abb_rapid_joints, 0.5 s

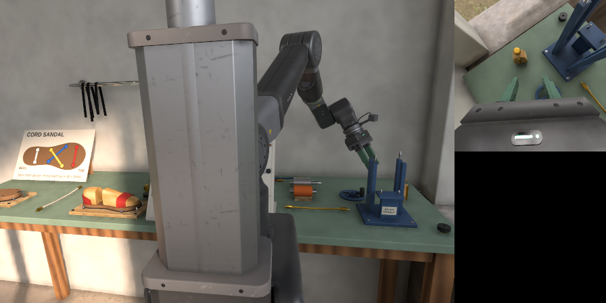R joints 24 69 54 -35 69 -63, 590 -427 122, -31 -44 -84, -82 57 0, 50. Torso joints 512. Base. Camera -501 -93 458, 95 17 -25, 16 -99 -5
MoveAbsJ [24.1,68.7,53.6,-34.9,68.8,-63.1], vmax, fine, tool0;
g_MoveTo 50.3;
Set_torso [512.0];
Set_base [0.0,0.0,0.0];

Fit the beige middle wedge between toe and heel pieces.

MoveAbsJ [27.2,70.3,51.5,-37.0,64.4,-69.9], vmax, fine, tool0;
Set_base [0.0,0.1,0.0];
